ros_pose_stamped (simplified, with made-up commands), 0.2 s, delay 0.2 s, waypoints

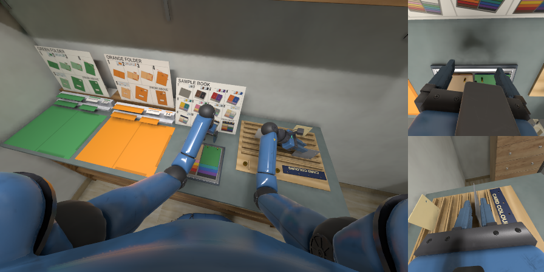R 497 -493 117, -17 -90 -40, -98 18 1, 22. L 577 13 62, 8 -1 -100, -36 -93 -2, 94. Base. Camera 103 4 731, 58 3 -81, 6 -100 0
right_pose: {position: {x: 0.4975, y: -0.4933, z: 0.1173}, orientation: {x: 0.537, y: -0.643, z: 0.348, w: 0.421}}
right_gripper: {position: 0.0224}
left_pose: {position: {x: 0.5774, y: 0.0133, z: 0.0622}, orientation: {x: -0.982, y: 0.185, z: -0.038, w: 0.002}}
left_gripper: {position: 0.0940}
base: {forward: 0.0000, left: 0.0000, turn_left: 0.000}

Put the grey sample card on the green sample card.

right_pose: {position: {x: 0.4967, y: -0.4932, z: 0.1066}, orientation: {x: 0.538, y: -0.643, z: 0.348, w: 0.420}}
left_pose: {position: {x: 0.5780, y: 0.0131, z: 0.0626}, orientation: {x: -0.983, y: 0.179, z: -0.040, w: 0.002}}
base: {forward: 0.0001, left: -0.0002, turn_left: 0.000}
